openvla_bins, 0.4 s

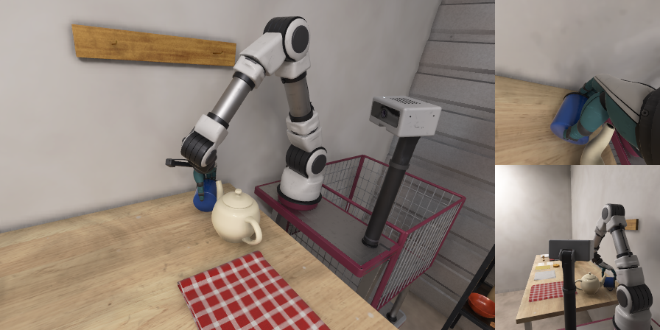R -144 77 873, -3 85 53, -1 -53 85, 69, tips 16 3 125, 21 95 127, 4 79 124, -12 88 121. Camera 514, 11 -91 -41

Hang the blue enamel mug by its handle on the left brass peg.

107 120 113 128 128 128 143 128 129 128 128 128 128 128 127 128 128 127 128
